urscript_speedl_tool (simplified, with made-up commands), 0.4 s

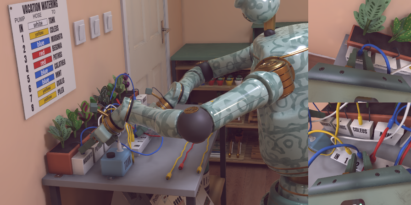R -94 581 1551, -76 60 -24, -30 0 95, 19. L -261 551 1350, -77 62 17, 21 -1 98, 19. Base. Camera 632, -2 29 96, 100 6 0

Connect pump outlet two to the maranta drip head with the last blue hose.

right: speedl(in_tool([0.012, 0.003, -0.036, 0.00, 0.02, 0.00]), a=5)
right: rq_move(210)
left: speedl(in_tool([0.006, 0.000, -0.039, 0.00, 0.00, 0.00]), a=5)
left: rq_move(210)
set_base([0.000, 0.000, 0.000])
